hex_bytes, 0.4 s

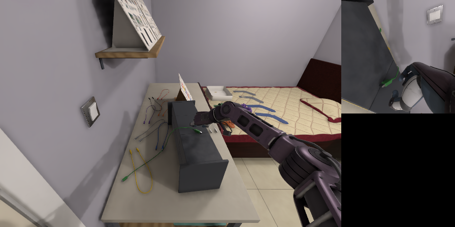R 141 424 536, 6 83 56, -99 0 10, 14, tips 14 21 91, 14 59 92, 5 37 62, -8 34 55, -18 33 50. Base. Head 4 33. Camera 1465, 0 54 84, 100 0 0

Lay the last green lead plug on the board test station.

7E78017DA800800800D31800800800800800800800800800800800800800800800800800800800800
